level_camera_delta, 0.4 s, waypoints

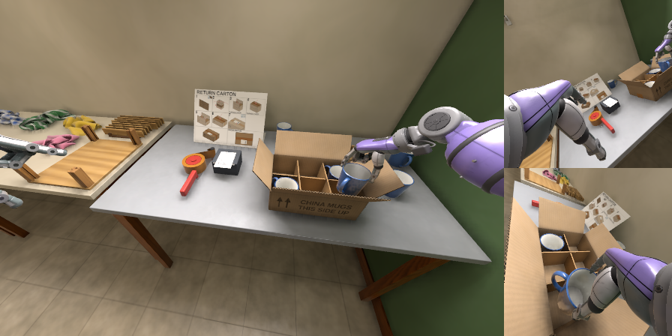R 345 371 408, -4 100 -4, -61 1 80, 55, tips 15 0 125, 16 94 126, 6 45 63, -10 43 55. L -407 218 231, 32 89 31, -35 42 -84, 66, tips 15 9 124, 15 -100 126, 6 -43 74, -10 -40 66. Base. Head 7 41. Camera 1340, 0 66 75, 100 0 0

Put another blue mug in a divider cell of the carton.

R500565499500500500485t502538497i501464498m500500500r500500500 L500500499t500500500i500497499m500500500r500500500 B500500500
